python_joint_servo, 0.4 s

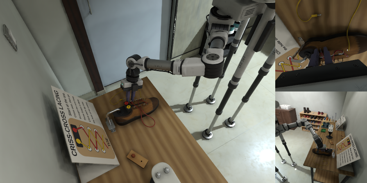R joints -52 98 99 100 107 80 34, 822 83 897, 29 27 -92, -95 -4 -31, 18. Torso joints 635. Camera 981 686 1734, -20 -59 -78, -92 39 -6
arm.servo_j([-0.902, 1.718, 1.729, 1.742, 1.864, 1.401, 0.598])
arm.gripper.move(0.018)
torso.move(0.635)

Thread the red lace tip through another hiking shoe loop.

arm.servo_j([-0.902, 1.717, 1.730, 1.740, 1.864, 1.401, 0.598])
arm.gripper.move(0.000)
